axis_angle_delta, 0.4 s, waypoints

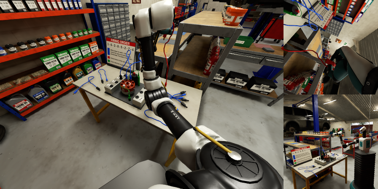R 534 -464 532, 17 -92 -36, 98 19 -1, 3, tips 18 33 106, 18 58 108, 6 46 62, -10 43 55, -22 42 51. Base. Head -30 42. Camera 77 -46 652, 62 -37 -69, -50 -87 1

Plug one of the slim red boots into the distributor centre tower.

position: 0.0 0.0 0.0; rotation: -0.97 -0.06 -0.24 0.1; gripper: 0.0; thumb: 0.2 2.1 -1.2; index: 0.6 -2.4 -1.9; middle: 0.0 0.0 0.0; ring: 0.0 0.0 0.0; little: 0.0 0.0 0.0
base: 0.0 0.0 0.0
